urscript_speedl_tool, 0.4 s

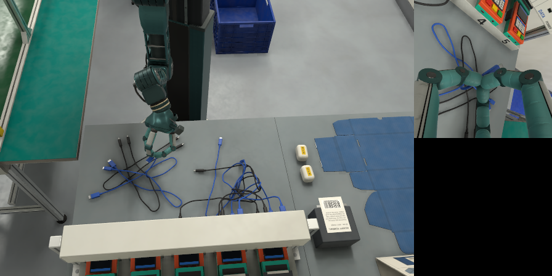R -132 939 502, -24 67 -70, -95 -31 3, 1, tips 0 -10 137, 4 3 134, -9 5 137. Base. Camera 1086, 4 85 52, 100 -4 0

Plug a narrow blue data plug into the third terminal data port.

speedl(in_tool([0.072, -0.169, -0.044, 0.37, 0.32, -0.47]), a=5)
rq_move(255)
set_thumb([0.000, 0.000, 0.000])
set_index([0.000, 0.000, 0.000])
set_middle([0.001, 0.000, -0.003])
set_base([0.000, 0.000, 0.000])
